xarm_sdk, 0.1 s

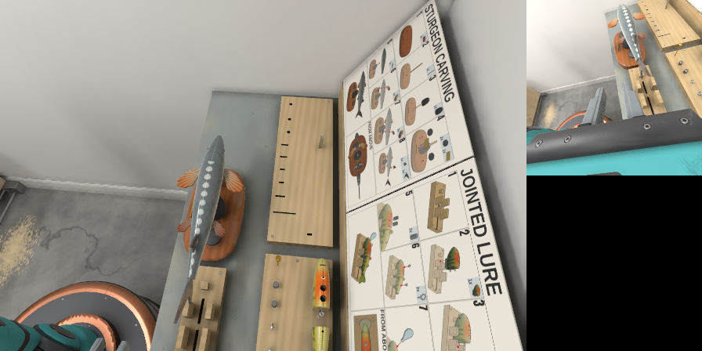R 268 -307 1080, 73 39 -57, 47 -88 -1, 28. Base. Camera 390 -524 1645, 40 30 -87, 56 -83 -3
arm.set_servo_cartesian([267.8, -307.0, 1079.7, -179.4, -55.6, 27.4])
arm.set_gripper_position(219)
base.move(0.0, 0.0, 0.0)

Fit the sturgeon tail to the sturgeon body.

finish()
